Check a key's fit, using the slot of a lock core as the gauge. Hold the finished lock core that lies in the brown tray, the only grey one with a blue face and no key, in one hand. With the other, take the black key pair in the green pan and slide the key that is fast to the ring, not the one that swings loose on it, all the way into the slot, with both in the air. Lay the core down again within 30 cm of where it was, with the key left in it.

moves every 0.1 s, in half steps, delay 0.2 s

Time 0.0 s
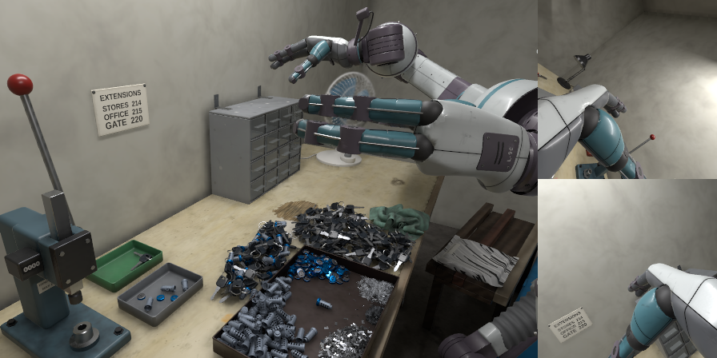C522 R511520491414547482468478592119t521486652i530630654m506630655e618520575 L523521347425500566565515574119t521513652i530370654m506370654e613631295

hold
Li499500500m500502500
Li497500500m500524498
Li494500500m500554482
Li493500499m502565454
Lm503546449
Lm502519465
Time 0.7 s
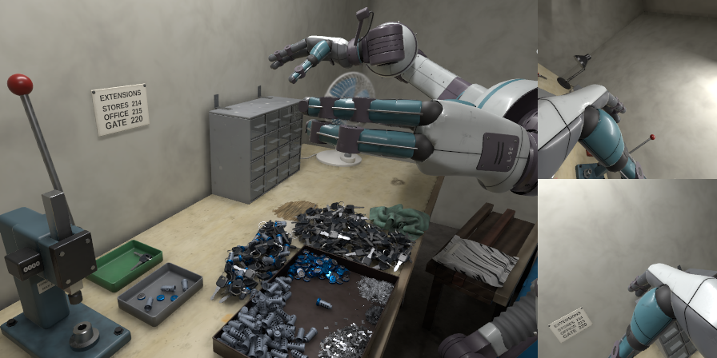C522 R511520491414547482468478592119t521486652i530630654m506630655e618520575 L523521347425500566565515574101t521514652i525371653m506414643e613631295

hold
Lm500502492
Lm500500494
Ri499500500m500498500
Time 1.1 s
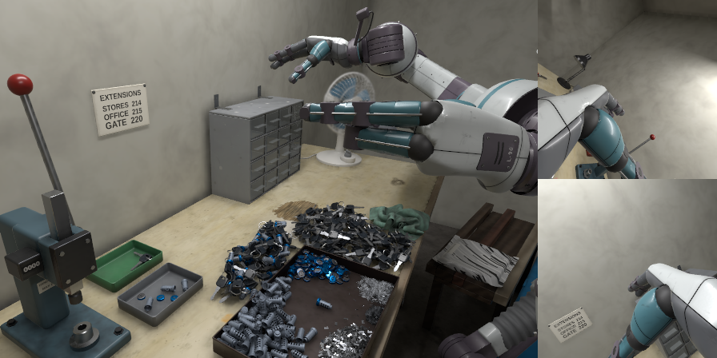C522 R511520491414547482468478592119t521486652i530630654m506630655e618520575 L523521347425500566565515574083t521514652i522374654m508446598e613631295

Ri497500500m500476498
Ri494500500m501446482
Ri493500499m502435454
Rm502454449
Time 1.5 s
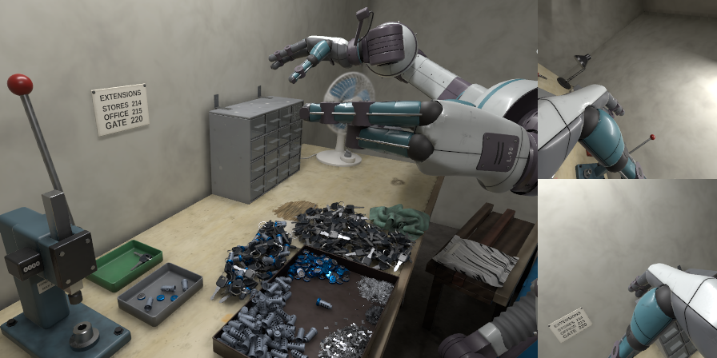C522 R511520491414547482468478592114t521486652i528629653m506613653e618520575 L523521347425500566565515574083t521514652i522374654m508445593e613631295

Rm502481465
hold
Rm500498492
Rm500500494
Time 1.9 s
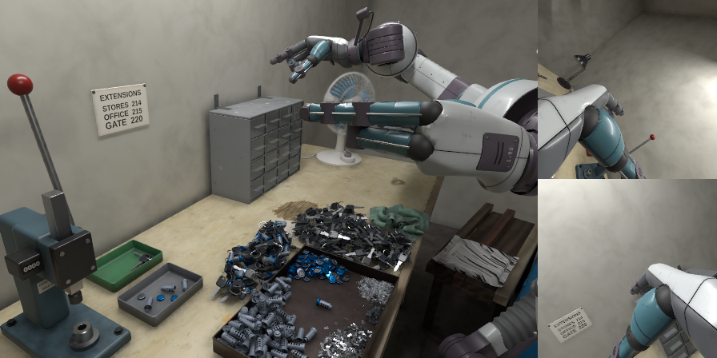C522 R511520491414547482468478592084t521486652i522626654m508555600e618520575 L523521347425500566565515574083t521514652i522374654m508445593e613631295

Rm500500496
R496504502
R492508506501500497500
R488512511501498493500
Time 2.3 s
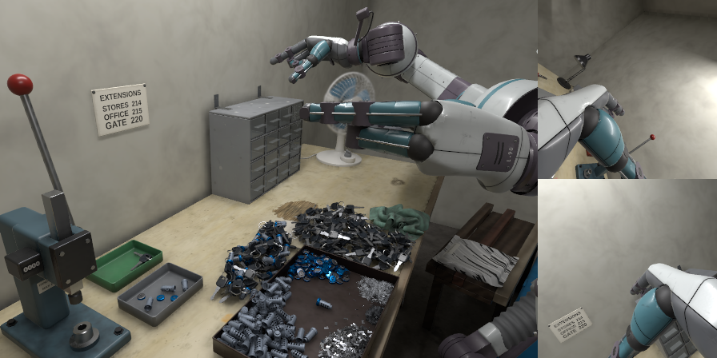C522 R511520491414547482468478592083t521486652i522626654m508554593e618521575 L523521347425500566565515574083t521514652i522374654m508445593e613631295

R482518514503496492500
R476526515502496490500e488544508
R472532516503496489500e485548505
R467538515504494487500e482552505
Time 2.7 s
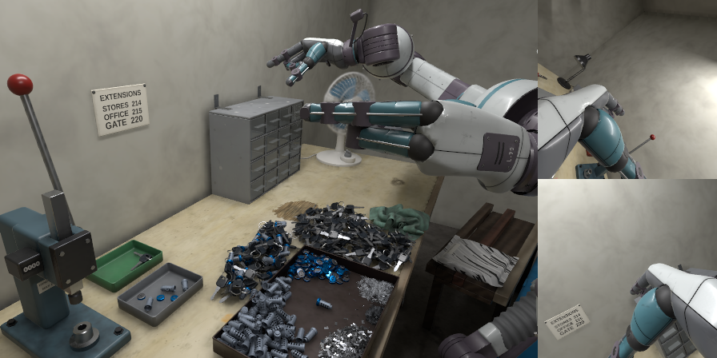C522 R508523493416551481465478591083t521486652i522626654m508554593e617527576 L523521347425500566565515574083t521514652i522374654m508445593e613631295

R463542510505490484500e477560503
R458548506505488484500e470566499
R454554499507486483500e464570496
R450558490510482484500e459570490
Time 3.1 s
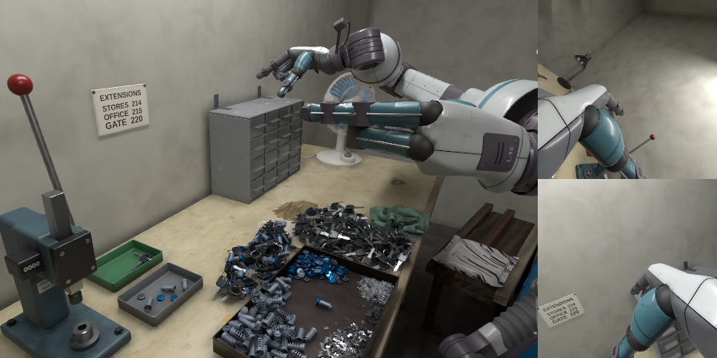C522 R501532496424561478458479588083t521486652i522626654m508554593e612540576 L523521347425500566565515574083t521514652i522374654m508445593e613631295

R447562480511480483500e454570485 Le500500500
R445564467511478483500e448564482
R441564454514472484500e439568473
R439564441515470486500e433564465
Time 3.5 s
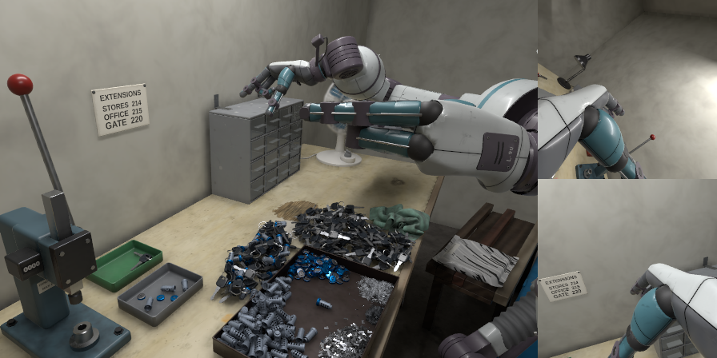C522 R491545493436572473444480580083t521486652i522626654m508554593e602554573 L523521347425500566565514574083t521514652i522374654m508445593e613631295

R444562434515468486500e436552463
R447554424519466488500e430542455
R452550415521466492500e432536454
R454544406521464494500e428528447
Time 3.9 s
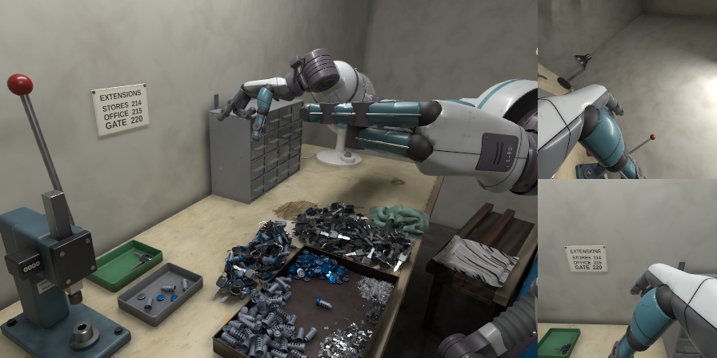C522 R479559480452582469425479562083t521486652i522625654m508554593e586567564 L523521347425500566565514574083t521514652i522374654m508445593e613631295

R456538406521464494500e430522446
R463534405521466496500e434514446
R467528405521466501500e438506444
R473522408521468501500e444502448
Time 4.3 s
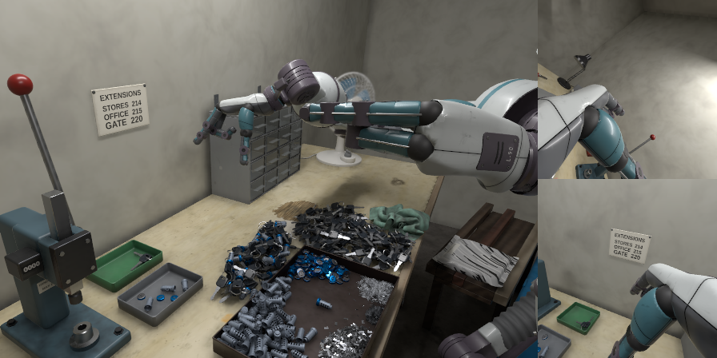C522 R470569460465590473410476536083t521486652i522625654m508554593e571572552 L523521347425500566565514574083t521514652i522374654m508445593e613631295

R477518415521470501500e449502449
R481514422520474503500e452494450
R484512429518476504500e460492457
R487508439515480503500e467494463
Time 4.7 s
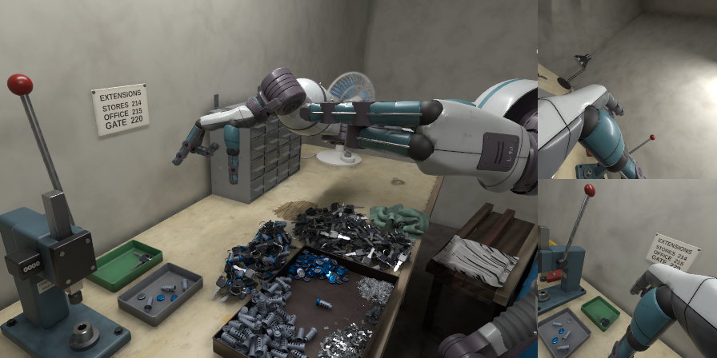C522 R464574440471594481404473510083t521486652i522625654m508554593e559571541 L523521347425500566565515574083t521514652i522374654m508445593e613631295

R491504451513484503500e473492469
R494504462510486502500e479492477
R495502473507490501500e486492485
R497500486504494503500
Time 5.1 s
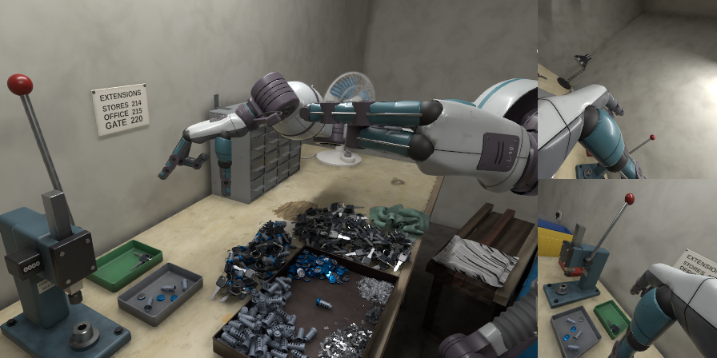C522 R461575428471595488405470493083t521486652i522625654m508554593e552570534 L523521347425500566565514574083t521514652i522374654m508445593e613631295

R499500494501498502500
hold
R500500500
hold
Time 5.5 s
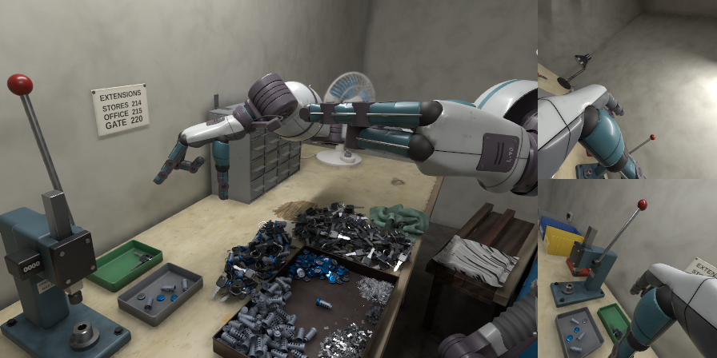C522 R461575425471595490405470489083t521486652i522625654m508554593e551569532 L523521347425500566565515574083t521514652i522374654m508445593e613631295

Rt500502500i500502499 L498502501t500498501i500498500
R495502503501500497500 L497514511496498493500
R487506505502500495500t500504501i499500500 L493532522493496486500t500499500i500502500
R478508505503500492500 L489548535487496480500t500497501i500503501
R473510505502500490500t500505501i499500500 L484562544485494474500t500494501i500504501
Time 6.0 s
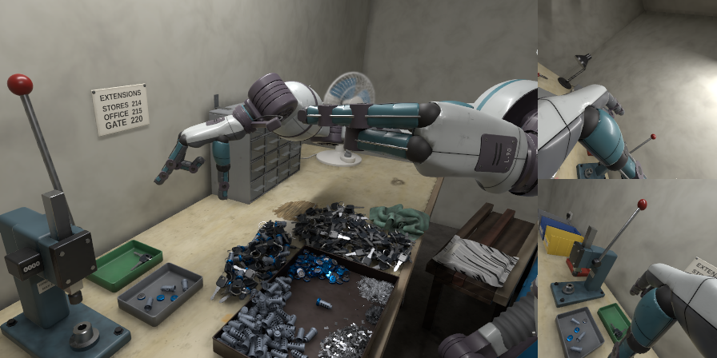C522 R460576426472596490405471489080t522488652i522623655m508554593e551569532 L523523348424504565565514575082t522512652i522373654m508445593e612630295

R468510507502500490500t500503501i500498501 L484570548484492468500t500494501i500506501
R465512511503500489500t500509502i501492502m500500498 L483572551483494466500t500495500i500506500e467472506
R461512511504500487500t499501500i500501500m501500500 L482570552481494467500t500496500i500504500e463470507
R455514509505500484500t500503499i500499499m500500501 L481572550481492467500t500495500i500504500e458472515
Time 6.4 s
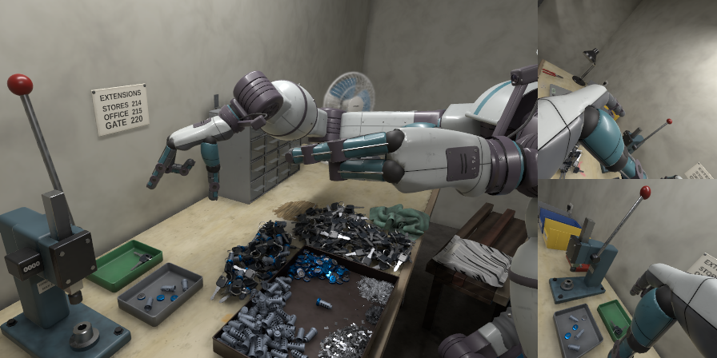C522 R454578427479598492403479488075t522493653i521622655m508554593e548568528 L520538357424525560564509577073t522506654i522380655m508445593e606627297

R454518510505500484500t500504499i500497499m500500501 L483574551481492467500t499493500i499505500e454476524
R454516510503500485500t500508499i500492499 L486572552483494466500t499491500i499506500e454476528
R454514512503500485500t500510500i500491500 L499572550483494466500t500490500i500507500
R456514511503500485500t500510500i500490500 L514568549481494467500t500491499i500508500e460478527
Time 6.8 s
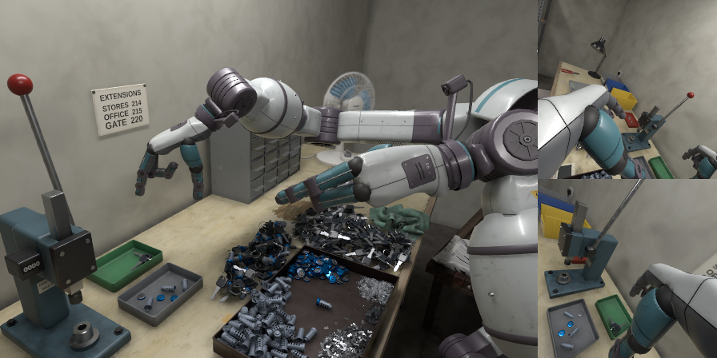C522 R445582429492600495401491487066t522499653i522617655m509554593e543567521 L516555368430550551561504579062t521498654i521386655m508445593e598622302

R464514509505502488500t500511500i500490500 L521556541485496474500t500491494i500510494e468448481
R474510506504502494500t500510500i500490500 L520540530490498480500t501494496i500505498e473392422
R481506503502500495500t500506500m500500499 L521532519491498482500t501488501i501513501m500500498e479362401
R482504505502500495500t500499500i500499500m499500500 L523530518492498484500t500503503i500501496m500501500e481364420
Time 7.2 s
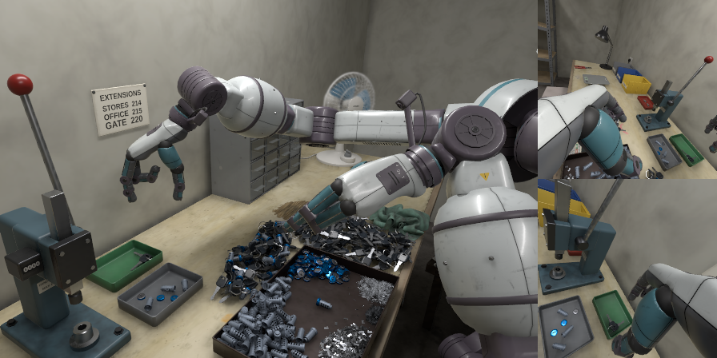C522 R437585432503600498401502488046t522513653i521604655m509554593e539565514 L519569378440568542558502581043t521486650i521399652m508445593e591611297

R479506506504500494500t499500500i500498500m499500500 L523534522493498481500t500502498i501502492m500500501e478368444
R476510506503500492500t500503500i500495500m500500501 L525542528491498478500t500502493i500497492e474364462
R473510505503500492500m501500500 L528546528490498476500t500498492i501501492e469366484
R472510507503500492500t500507500i500495500 L535550534489496474500t501496490i502503492e463370503
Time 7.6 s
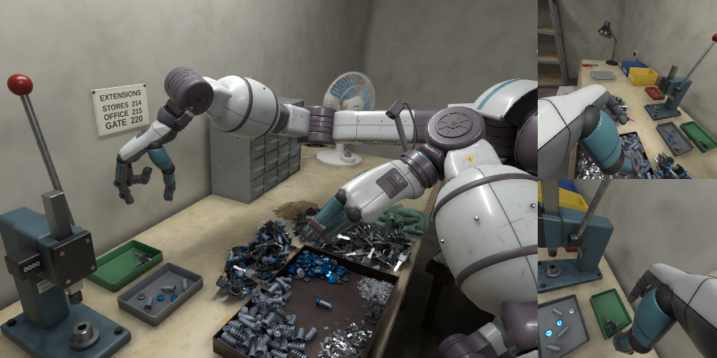C522 R433586433508600499401508488041t521515653i522599655m508554593e537564509 L524577382447577535555500583040t522484650i522403646m508446593e586582285

R472512507504500491500t500504500i500495500 L542560542486496469500t502495490i502504492e454374528
R471510508504500491500t500506500i501495500 L540566543484496468500t501493490i501505495e451390550
R472510507503500492500i501494500 L539564541485494470500i501505498e454416555
R476508506503500492500t500504500i501494500 L533554535486496473500t500497497i500504499e461442556
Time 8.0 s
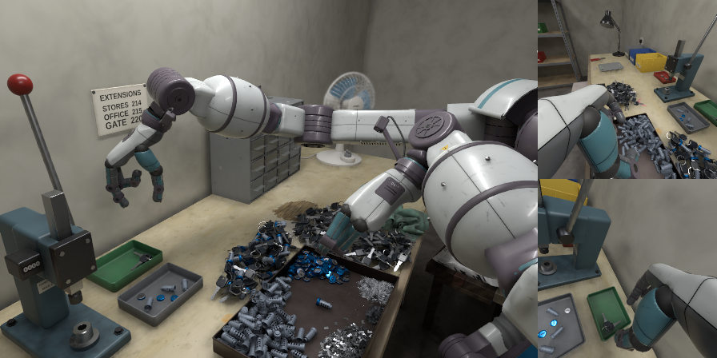C522 R428589434515599502402516488032t521521653i522592655m509554593e534562501 L532590389461588525552499585032t524478638i524407636m508445593e577556289

R484506504502500495500t500504500 L525540528489498479500t501498499i501505500e471466544
R489502501501500497500t500504500 L517526516493498486500e481482530
R494500501t500504500 L508510507t500497500e492492511
R498500501t500506499i500493499m500500499 Li500501500e498496501
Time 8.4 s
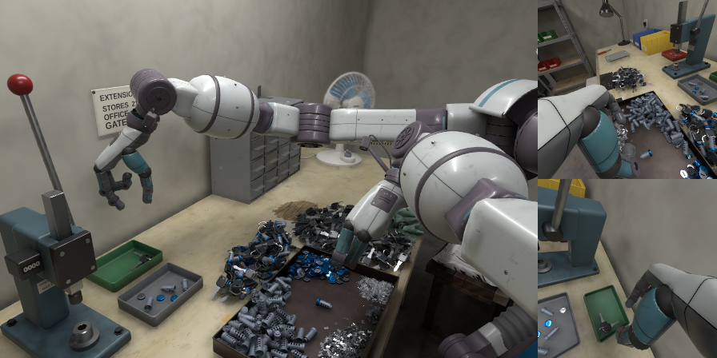C522 R423590435521598503403521488023t521527653i523586655m509554593e532560495 L539602396475595516549498587024t524474633i525413635m508445593e571548299

Rt501512497i502486497m500499496 Lt500494499i500506498m500500497
Rt500499500i500501500m500500501 L500500500t500500501i499500500m500501500
R501508502t499497501 L498508501t500500501i500499500e499496503
R502526504 L496524500t500500501m500500501e500482500
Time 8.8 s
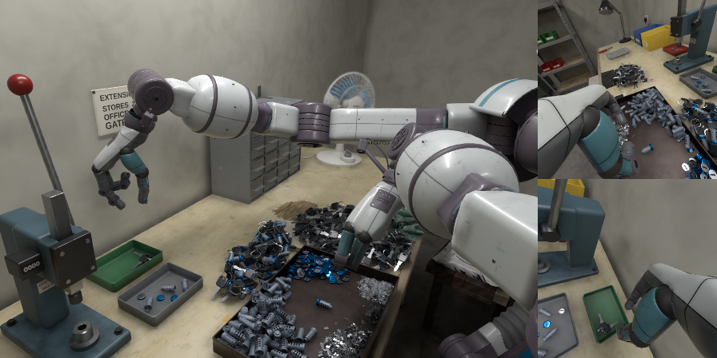C522 R423590436521598503403521488009t522536652i524576653m509554590e532560495 L540602396476596515548498588017t524469633i526417634m508445592e570547300

R505546504 L493540499e500468500
R507564505 L489556497501498497500t500498499e498466510
R509574504 L487564496e497492508
R507570505500500500500 L487562496500498500500e496520502
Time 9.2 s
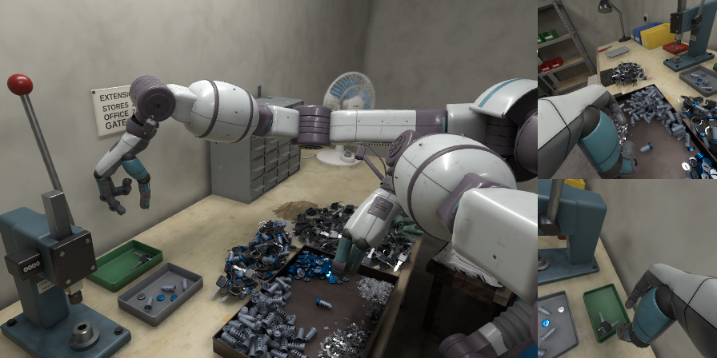C522 R424597436521598503403521488019t521531653i523585655m509554593e533564498 L539609396476596515548498588018t524469634i525415635m508446593e570542301

R507562505 L491554496i500501500e497530499
R506548504 L495544498e497526499
R504528503 L496528500e498514501
R503514501 L498512501500498500500
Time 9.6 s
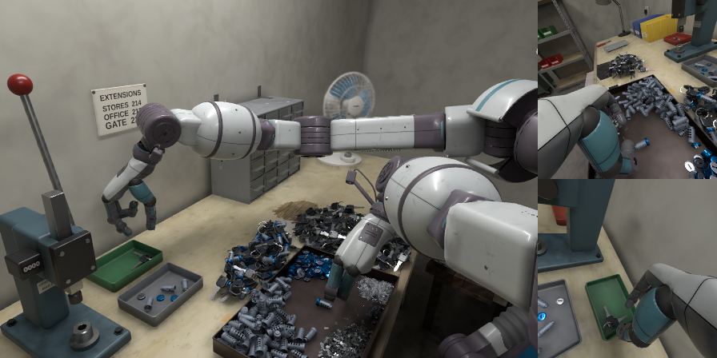C522 R425612437521598503403522488019t521531653i523585655m509554593e535571501 L536622395477596515547498588017t524468633i525415635m508446593e569547302

hold
hold
hold
R500520500500498500500 L492514506500502500500
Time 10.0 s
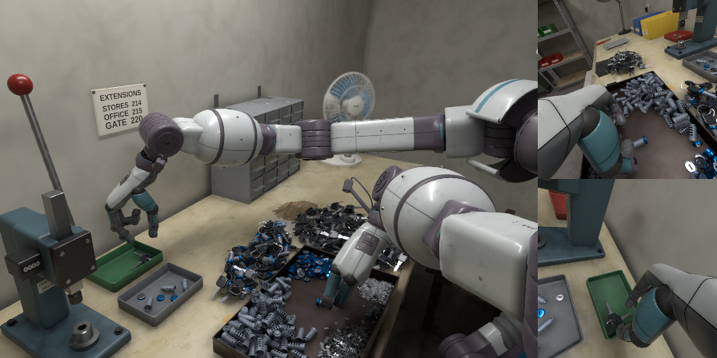C522 R426614438521598503403521488019t521531653i523585655m509554593e535572501 L536624395477596515546498589017t524468633i526416635m508446593e569548302

R498540501 L482530514
R498552501 L482538514502502499500
R496550502 L488538508
R501538502 L495530503501502502500e498512505
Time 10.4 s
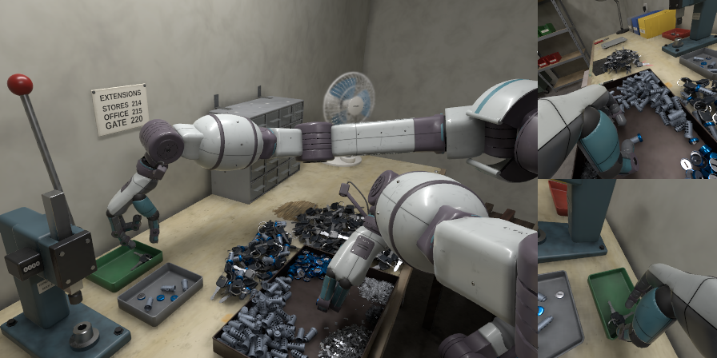C522 R425621438521598503403521487019t521531653i523585655m509554593e536575501 L533629397477596515547497588017t524468633i526416635m508446593e568551304

R503522501 L498520501
R500516500 L500512500
R500516500 L503514501
R500510500 L500508500
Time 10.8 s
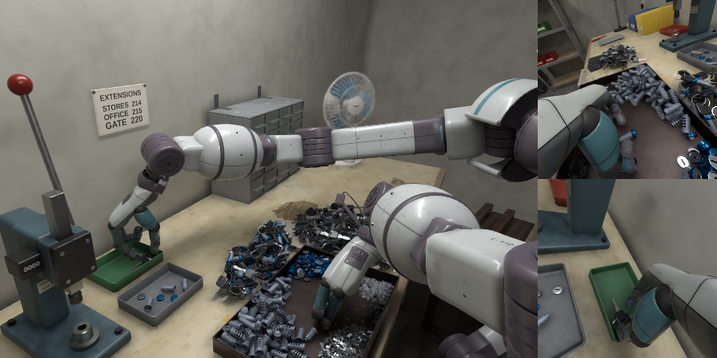C522 R425627438521598503403521487018t521531653i523585655m509554593e536578500 L533634398477596516548497588017t524468633i526416635m508446593e568554305

hold
Ri499502501 Li500499501
hold
Ri499503501 L498504501
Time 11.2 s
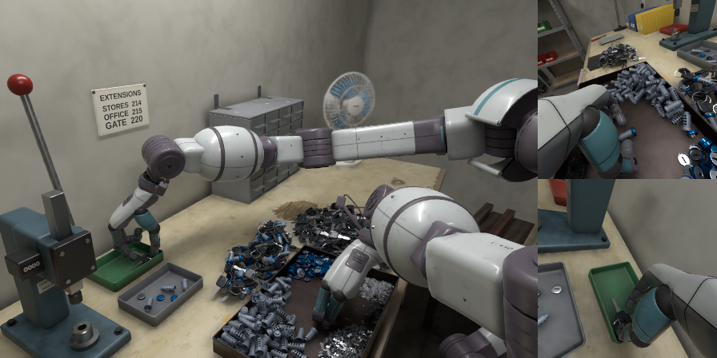C522 R425627438520598503403520487018t521531653i523584655m509554593e537578501 L533635398477596516548498588017t524468633i526416635m508446593e568554305

L498506501
L498510501
Ri499503500 Li499499502
Ri499504500
Lt500500501
Li499498502
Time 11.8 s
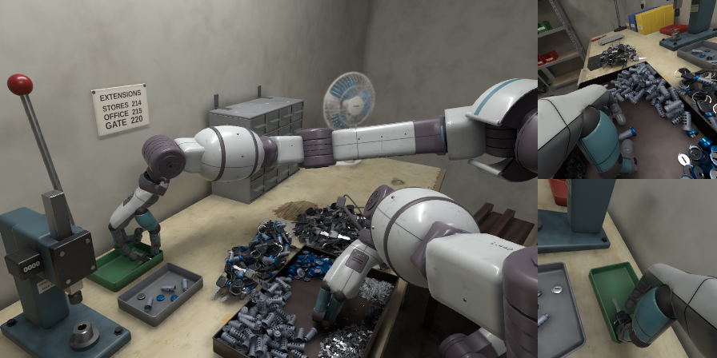C522 R425627438520598503403520487018t521531653i523585654m509554593e537578501 L533635397476596515548498588016t524468633i526417634m508446593e568555305

R500508500502498499500t500501500i499502501
R504508503500496504500t500504499i500499500m500500499 L499508498
R506506504498496510500t501507499i501495499m500499496 L498506496501502497500t500499501i500500502
R509506504497494513500t501507499i501494499 L498506496t500498500i500500501
R511502503497494513500m500500496e518506540 L497506495500502500500t500496499i500502500m500500497
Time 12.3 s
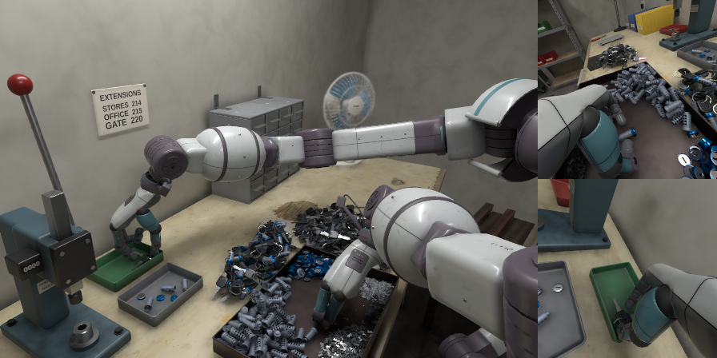C522 R426628438516599503402516485014t521534653i523583654m509554592e538579504 L533635397477596516549498587016t525468633i526417635m508446593e568554304

R507498501497496508500m500500496e512500528 Lt500496499i500503500m500501496
Ri500497500m500500496 Li500502500m500500496
Rt499500500i500499500m500500496 Lt500498500m500500496
Lt500498500i500501500m501500496
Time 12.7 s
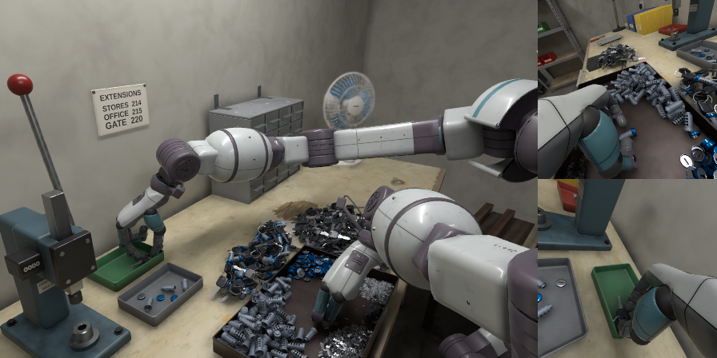C522 R427628438509600502402510482008t522538652i523579654m509554586e541580509 L532635397477596516549498587010t525464632i526420634m508446589e568554304

Ri500501500m500501499 Li500502500m501500496
Rm500500501 Lt499498500m500500496
Rt500497501i500502501m500500503 Li500502500m500500496
Rm500500503 Lt500498500m500499497
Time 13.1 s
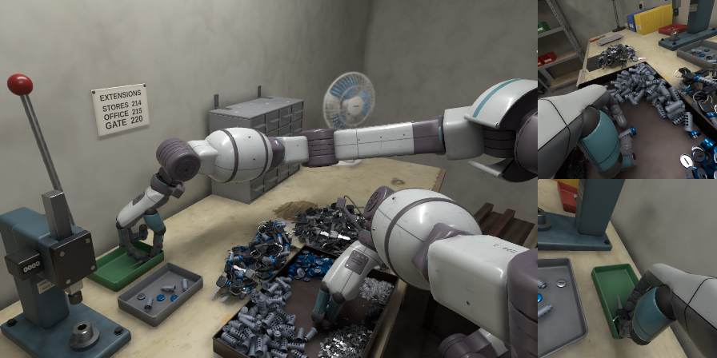C522 R427628438510600502402510482009t521538652i523580654m509554584e541580509 L532635397477596516549498587007t525461632i526422634m509446584e568554304

Rm500500503 Li500502500m500499498
Rt500496500i500502500m499500506 Lt500498500
Ri499502500m500499504
Rt499496500m500500503 Li500501500
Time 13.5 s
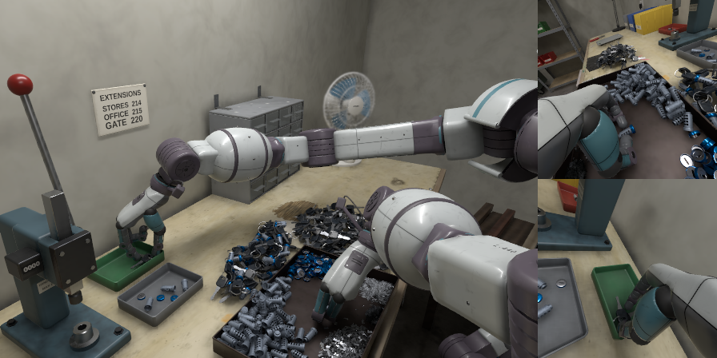C522 R427628438510600502402510482013t522535653i523582655m509554589e541580509 L532635397477596516549498587005t525459632i527424633m509445580e568554304

Rm500501502 Lt500499500m500500499
Lt500499500i500501500
Rt500501501i500499500 Lt500499500
R496502500501502502500 Lt500499500i500501500
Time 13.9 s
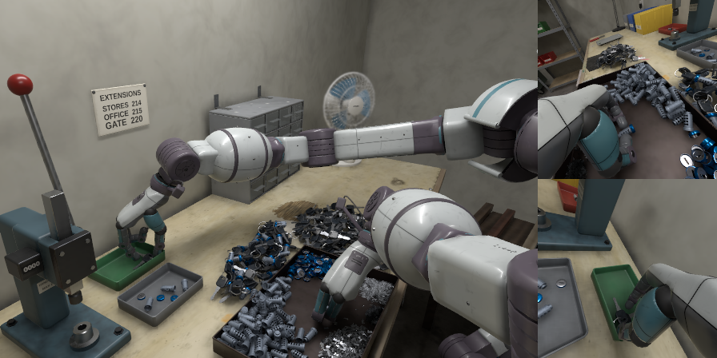C522 R427628438510600502402510482017t521532653i523584655m509554593e541580509 L532635397477596516549498587003t525458632i527425633m509445580e568554304

R492502497499502503500 Li500501501
R491502496498502505500t500501500 Li500501501
R492502497499500507500 Lt500499501i500501501
R493504499497500513500 Lt500498500i500501500
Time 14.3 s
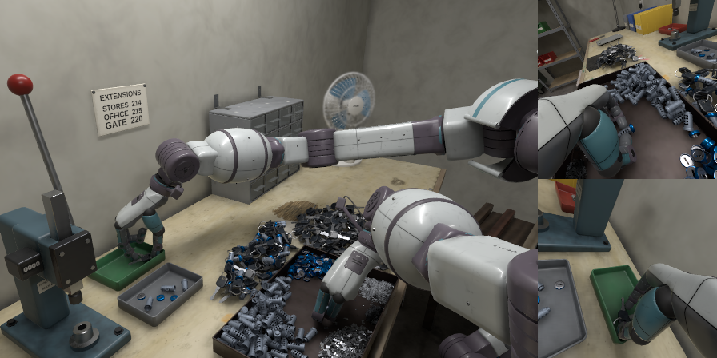C522 R426628438508600501402508483016t521533654i523583655m509555593e541580509 L532635397477596516549498587002t525457632i527426633m509445579e568554304

R495506498497500515500t500501499 Li500502500
R497504499497500511500 Lt500498500
R497502499
hold
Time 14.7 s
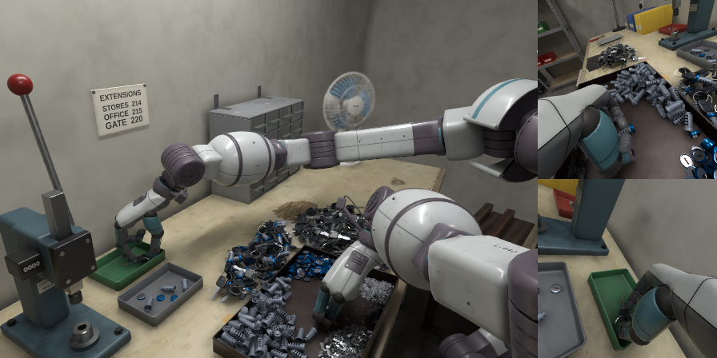C522 R424628437499600500401499483015t522534653i523583655m509555593e542582512 L532635397477596516549498587000t525456632i527427634m509445579e568554304

Rt500501500i501497500 Lt500498500
Rt500504500i501494500 Li500502500
hold
Rt500501500i500498499m500500499
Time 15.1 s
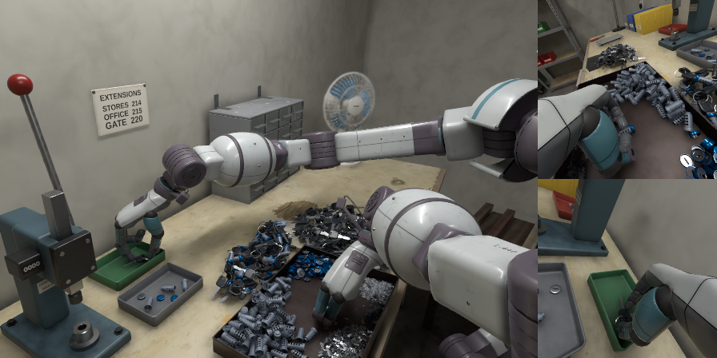C522 R424628437499600499401499483013t521535653i523581655m509555593e542583512 L532635397477596516549498587000t525456632i527427634m509445579e568554304

Rt500502499i500497498m500500497
R493502495500494500500t500505499i500495499m500499496
R486502487500488500500m500500496
R483500484501486502500t501504500m500500496
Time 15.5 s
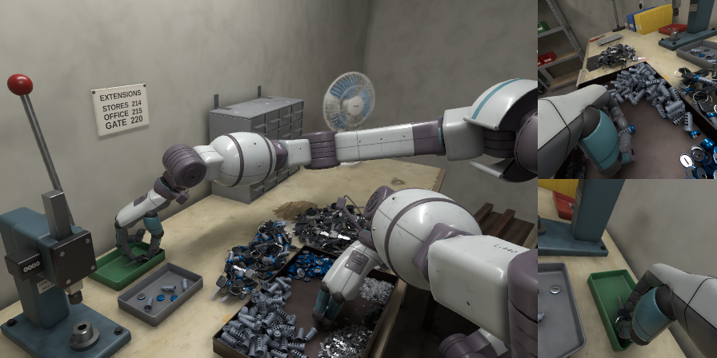C522 R424628437499600499402499481011t521535653i523579655m509554590e542582511 L532635397477596516549498587000t525456632i527427634m509445579e568554304

R483502484501486502500m500500497
R483502484500486500500m500500498
R483502484500486500500
R483502484500486500500
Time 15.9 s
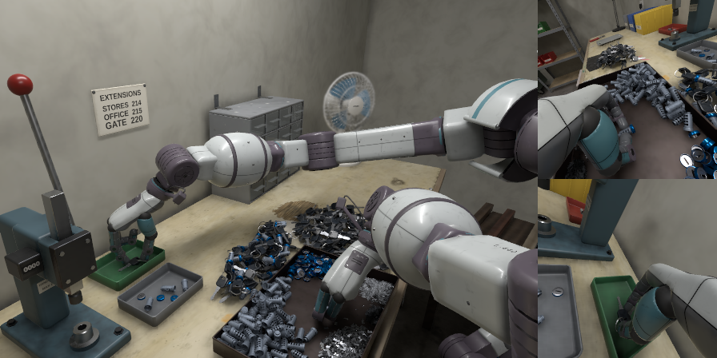C522 R420628433499600500404499471011t521535654i523578655m509554586e540582507 L532635397477596516549498587000t525456632i527427634m509445579e568554304

R486502485500488500500
R491502491
Ri500498499
Rt500501500i500499500
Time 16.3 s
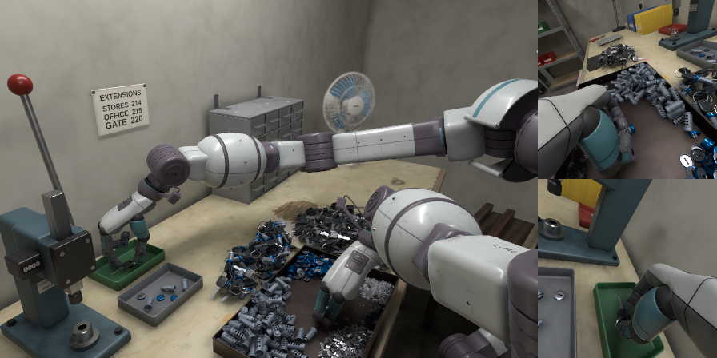C522 R417628431499600500407499463011t521535654i523578655m509555586e538581502 L532635397477596516549498587000t525456632i527427634m509445579e568554304

Rt500499500i500501500
hold
Rt500499500i500501500
R498502501500498500500t500498500i500501500
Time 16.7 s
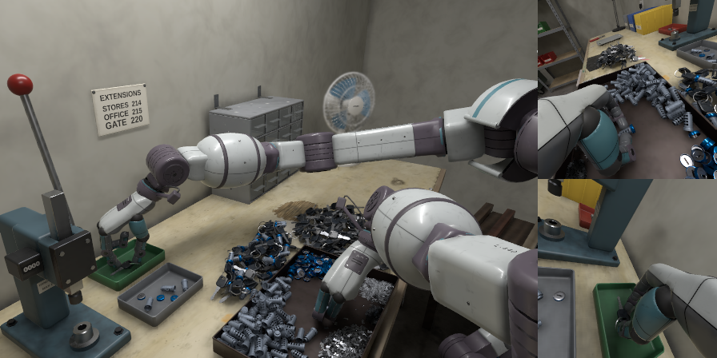C522 R417628431499600500407499463012t521534654i523579655m509555586e538582502 L532635397477596516549498587000t525456632i527427634m509445579e568554304

Rt500496500i499503500
Rt500493500i499507500m500500502
Rt500494500m500499504
Rt500498500m500499504
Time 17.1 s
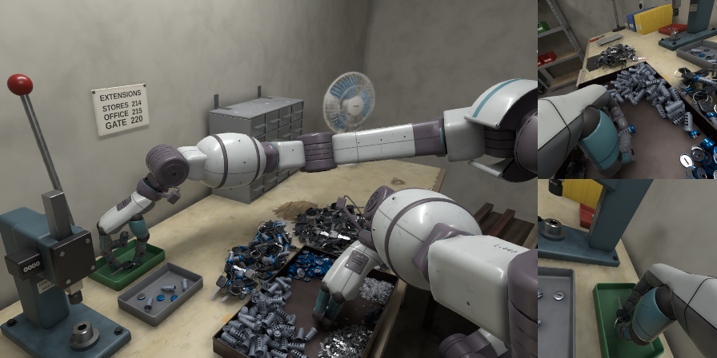C522 R417628431499600500407499463018t521530654i523582655m509555586e538582502 L532635397477596516549498587000t525456632i527427634m509445579e568554304

Rt500501500i500501500m500500503
Rt500502500m500500503
R499502498i500501500m500501502
R498500496504492494500t500500499
